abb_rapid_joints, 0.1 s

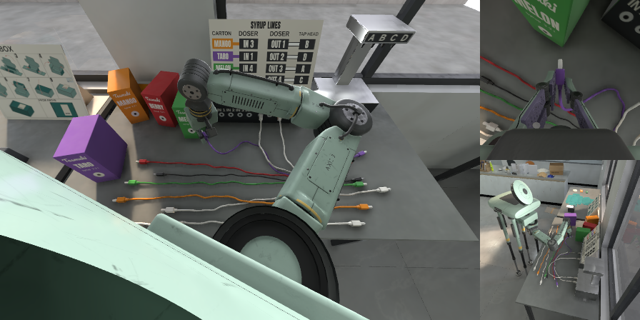R joints 18 91 -76 125 89 -93 52, 535 311 99, 13 18 -97, 81 -58 0, 15. Torso joints 613. Base. Head 24 57. Camera 220 29 550, 50 22 -84, 41 -91 0
MoveAbsJ [18.2,91.4,-76.4,125.1,88.7,-92.6,52.4], vmax, fine, tool0;
g_MoveTo 15.0;
Set_torso [613.4];
Set_base [0.0,0.0,0.0];
Set_head [24.0,56.9];

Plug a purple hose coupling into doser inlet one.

MoveAbsJ [20.5,92.8,-77.2,122.9,87.9,-93.7,61.8], vmax, fine, tool0;
g_MoveTo 9.1;
Set_torso [615.1];
Set_base [0.1,0.0,0.0];
Set_head [24.1,56.8];
